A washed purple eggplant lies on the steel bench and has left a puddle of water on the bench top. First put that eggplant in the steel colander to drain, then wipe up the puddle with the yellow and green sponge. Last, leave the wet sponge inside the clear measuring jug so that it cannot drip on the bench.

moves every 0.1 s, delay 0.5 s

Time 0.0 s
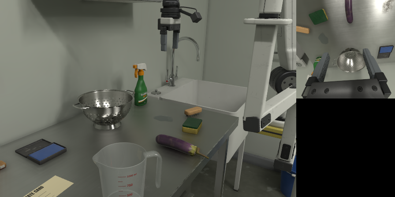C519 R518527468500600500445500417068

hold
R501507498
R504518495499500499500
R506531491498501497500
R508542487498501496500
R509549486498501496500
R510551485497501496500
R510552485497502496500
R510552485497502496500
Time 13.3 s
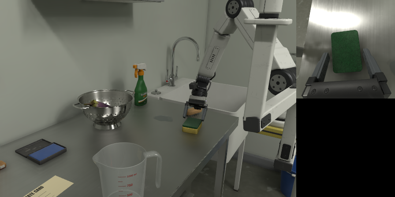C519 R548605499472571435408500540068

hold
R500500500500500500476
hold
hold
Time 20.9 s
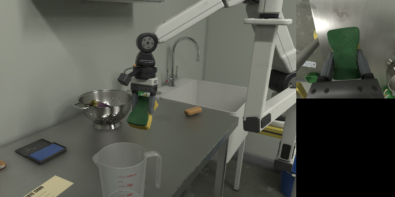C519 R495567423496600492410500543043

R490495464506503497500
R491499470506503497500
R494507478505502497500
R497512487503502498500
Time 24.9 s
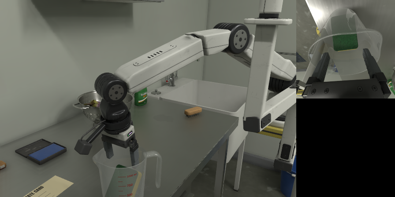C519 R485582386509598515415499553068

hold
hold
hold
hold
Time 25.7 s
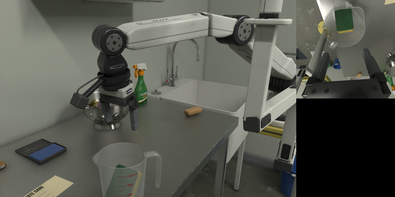C519 R485560386509598515415500553068

hold
hold
hold
hold
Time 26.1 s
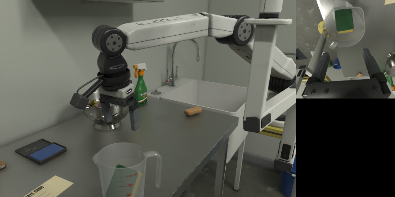C519 R485560386509598515415500553068

hold
hold
hold
hold
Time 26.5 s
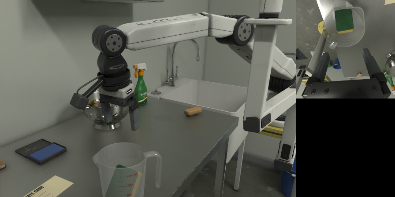C519 R485560386509598515415500553068

hold
hold
hold
hold
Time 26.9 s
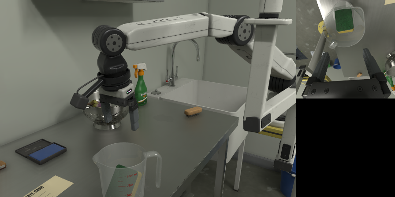C519 R485560386509598515415500553068

done
